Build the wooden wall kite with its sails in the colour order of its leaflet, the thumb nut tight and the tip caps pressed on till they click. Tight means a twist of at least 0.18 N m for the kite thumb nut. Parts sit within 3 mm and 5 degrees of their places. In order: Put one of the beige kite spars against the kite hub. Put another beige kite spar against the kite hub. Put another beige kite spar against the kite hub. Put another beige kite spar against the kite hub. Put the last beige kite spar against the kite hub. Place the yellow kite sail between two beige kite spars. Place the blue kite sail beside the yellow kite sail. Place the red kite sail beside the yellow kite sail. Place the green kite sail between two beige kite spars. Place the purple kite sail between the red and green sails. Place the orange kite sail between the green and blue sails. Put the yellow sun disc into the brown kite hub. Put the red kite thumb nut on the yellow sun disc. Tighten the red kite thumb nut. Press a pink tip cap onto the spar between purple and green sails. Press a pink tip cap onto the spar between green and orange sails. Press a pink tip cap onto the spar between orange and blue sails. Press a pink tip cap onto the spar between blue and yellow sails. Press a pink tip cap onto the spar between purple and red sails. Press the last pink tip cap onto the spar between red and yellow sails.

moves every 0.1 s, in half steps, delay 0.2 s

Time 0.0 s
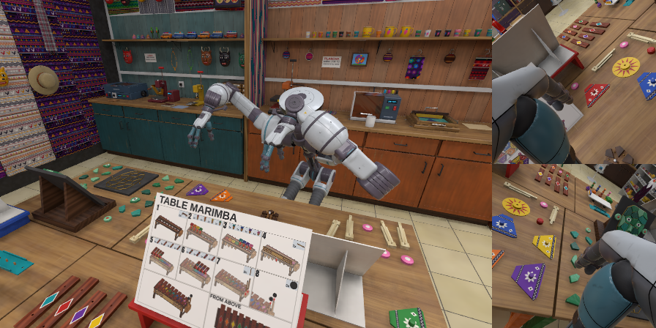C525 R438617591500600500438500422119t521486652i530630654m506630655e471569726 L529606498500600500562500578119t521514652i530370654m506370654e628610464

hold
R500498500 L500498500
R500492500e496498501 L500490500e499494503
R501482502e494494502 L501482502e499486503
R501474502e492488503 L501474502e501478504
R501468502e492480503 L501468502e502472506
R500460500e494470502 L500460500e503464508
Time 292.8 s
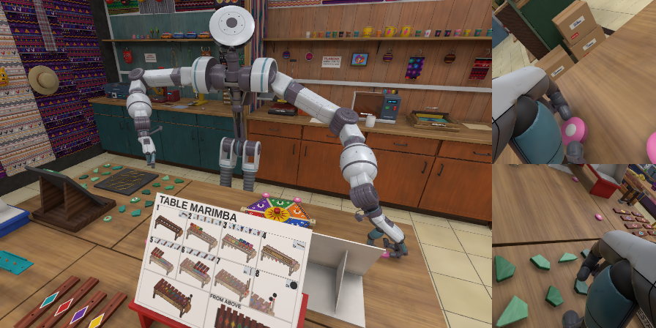C525 R365650578500600500536500407032t524522636i524594637m509554593e319544696 L635678436500600500414500551019t524470633i526415635m508447589e623578557

L500474502m500500496
L494446504500502500500e524460506
L472428522500510500500m500500496
L442430546500520500500
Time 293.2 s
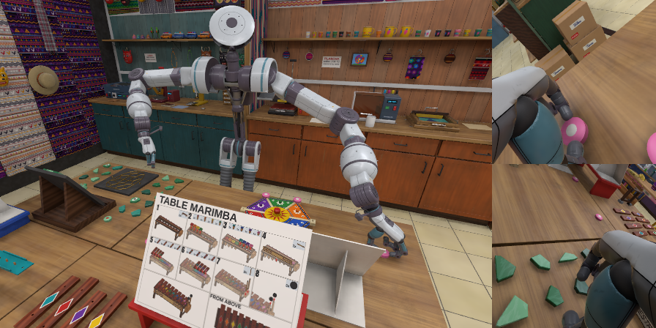C525 R365650578500600500536500407032t524522636i524594637m509554593e319544696 L635674436500600500414500551019t524470634i526416635m508446584e625574558

L420452566502528500500m500499497
L408476576502532502500
L402496578502534502500
L400500578502534502500m500499499
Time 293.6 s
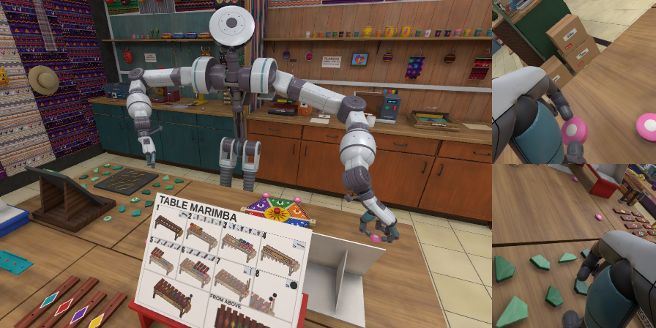C525 R365650578500600500536500407032t524522636i524594637m509554593e319544696 L622662447501600499423502564019t524470634i526415635m508446580e635559566

L400502578504534502500
L402502580504534504500
L402502580502534504500
L402506580502534502500
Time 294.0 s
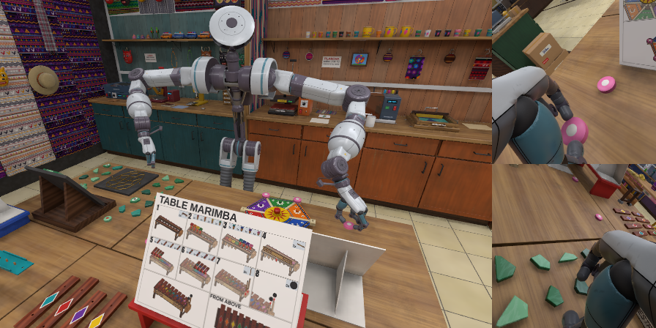C525 R365650578500600500536500407032t524522636i524594637m509554593e319544696 L602662463501600499441501581019t524470634i526415635m508444579e640549571

L406516576502532502500
L418526566502528502500
L446536542502520502500
L476540518
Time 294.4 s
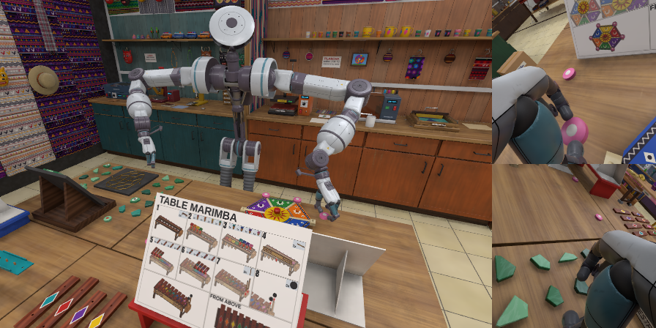C525 R365650578500600500536500407032t524522636i524594637m509554593e319544696 L582663479501600499461501592019t524470634i526416635m508444579e641547573

L494528506
L498512502
L500500500
hold
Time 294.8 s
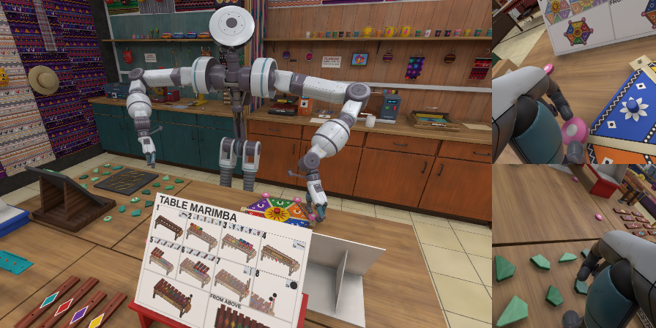C525 R365650578500600500536500407032t524522636i524594637m509554593e319543696 L577670483500600500467500594019t524470634i526416635m508444579e640550573

hold
L500504502
L500510502
L500510502
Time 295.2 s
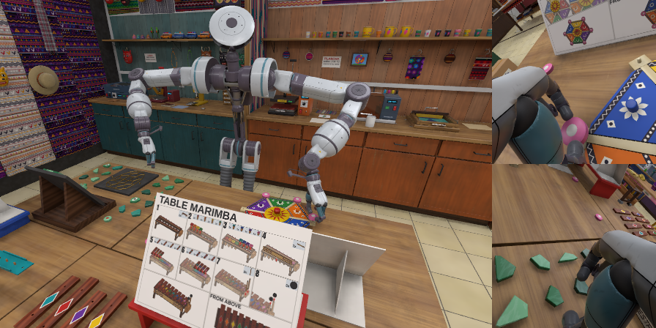C525 R365650578500600500536500407032t524522636i524594637m509554593e319544696 L577670484500600500467500594019t524470634i526416635m508444579e640551573

L500508500
L500506498
L500508500
hold
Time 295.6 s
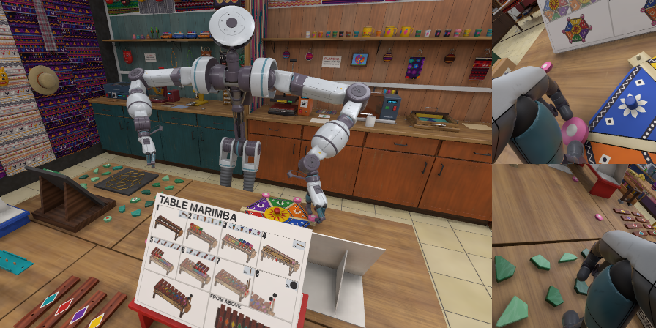C525 R365650578500600500536500407032t524522636i524594637m509554593e319544696 L577671484500600500467500594019t524470634i526416635m508444579e640552573

hold
hold
L498508500
L498514500
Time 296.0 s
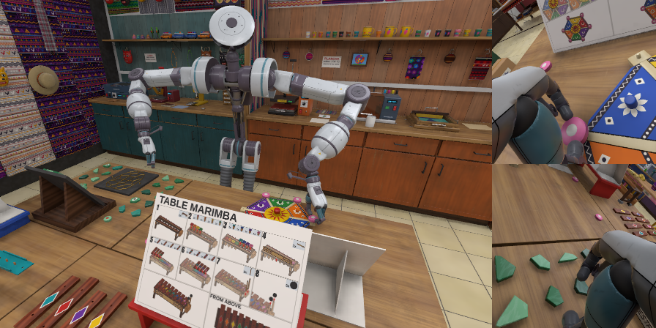C525 R365650578500600500536500407032t524522636i524594637m509554593e319544696 L577672484500600500467500594019t524470634i526415635m508444579e640552573

L500518502
L500516500
L500520500
L500522500
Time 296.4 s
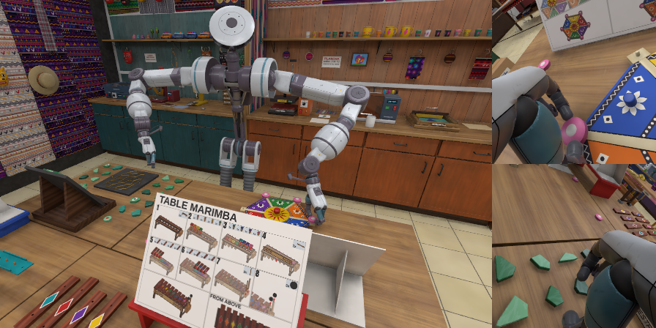C525 R365650578500600500536500407032t524522636i524594637m509554593e319544696 L577674484500600500467500594019t524470633i526415635m508444579e640554573

L500522500
hold
hold
L502510500t501492498i501509497
L500500500t500500501i500501500
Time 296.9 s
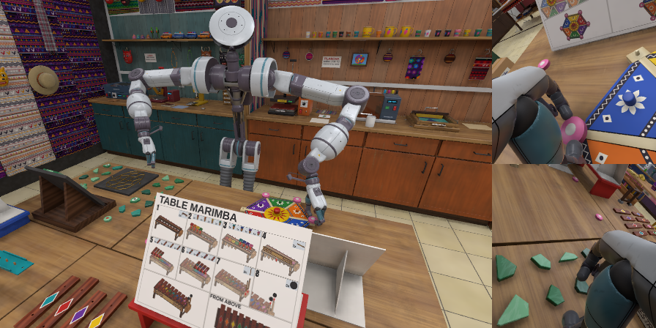C525 R365650579500600500536500407032t524522636i524594637m509554593e319544696 L577674484500600500467500594019t524470632i526414635m508444579e640554573

L500498500t500501500i500499500
hold
L500498500t500502500
L500492498t500502500i500499500
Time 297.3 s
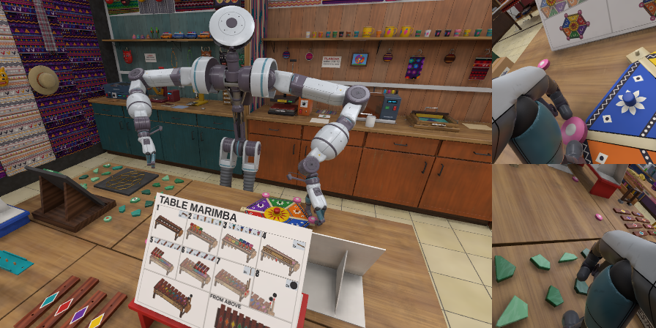C525 R365650578500600500536500407032t524522636i524594637m509554593e319544696 L577674484500600500467500594021t524470633i526413635m508444579e640553572

L504470494500502500500t500506501i499495500m500500501
L510450484500504500500t500507504i498492503m500501506
L526446452500508500500i498494503m500502509
L544460418502514500500m500502509
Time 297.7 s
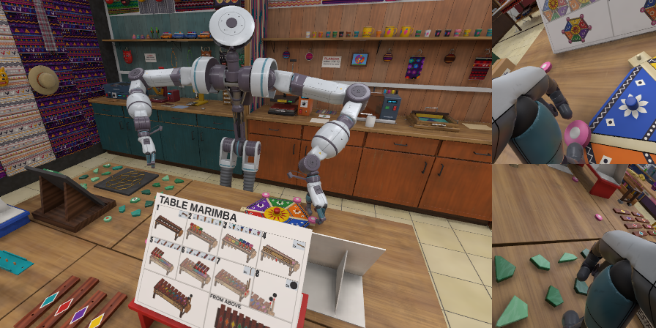C525 R365650578500600500536500407032t524522636i524594637m509554593e319543696 L578668482500600500468500595029t523476634i525408636m508445581e641549573

L556478396502518500500m500500507
L558492390500518500500m500499505
L560500388500518502500
L560500388500518502500e480540474
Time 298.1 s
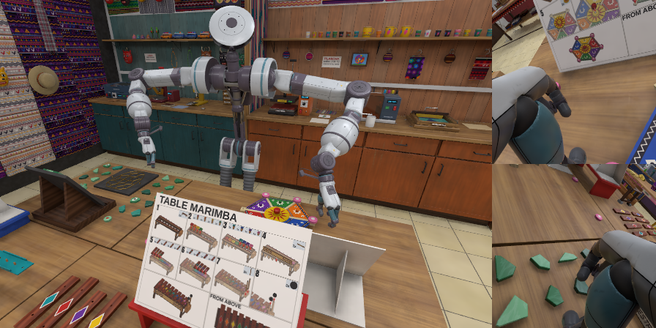C525 R365650578500600500536500407032t524522636i524594637m509554593e319544696 L588662463500600501479499598032t524479637i524405638m508446591e640550571

L560500390498518500500m500500501
L558502390498518500500
L556510396498518500500
L550516406498516500500
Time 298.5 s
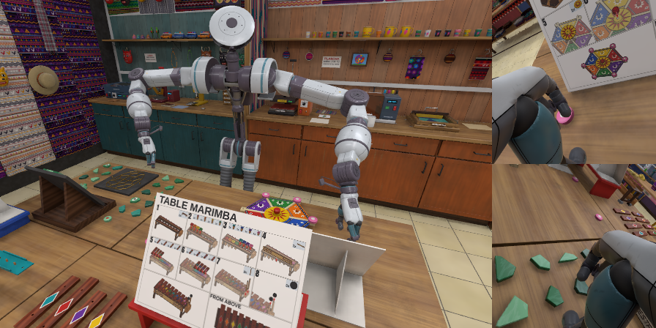C525 R365650578500600500536500407032t524522636i524594637m509554593e319543696 L600662440500600501493499600032t524479637i524405638m508446593e634560564

L536526436498510498500
L518532466498506498500
L506524488
hold
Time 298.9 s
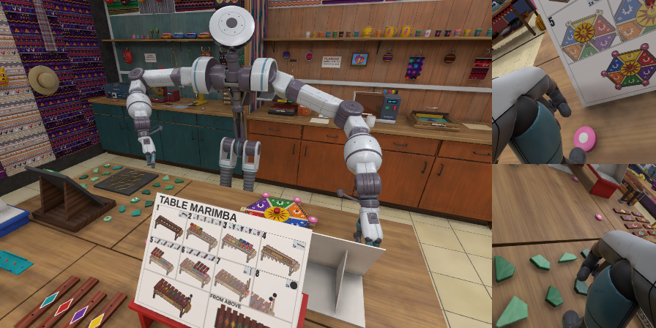C525 R365650578500600500536500407032t524522636i524594637m509554593e319543696 L608667425499600501501499600032t523479637i524405638m508446593e626571556

L500502502
hold
hold
hold
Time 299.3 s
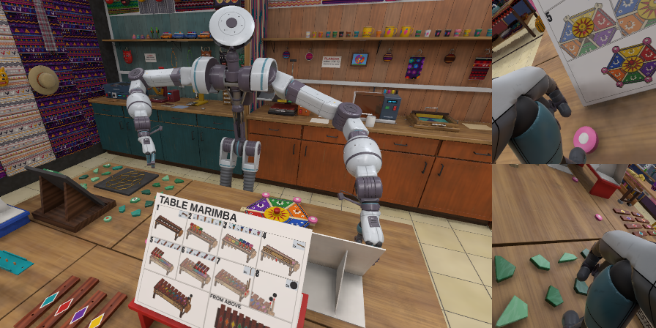C525 R365650578500600500536500407032t524522636i524594637m509554593e319543696 L608668425500600500502500600032t523479637i524405638m508446593e625572556

L500502500
hold
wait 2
L498514500
L498526500
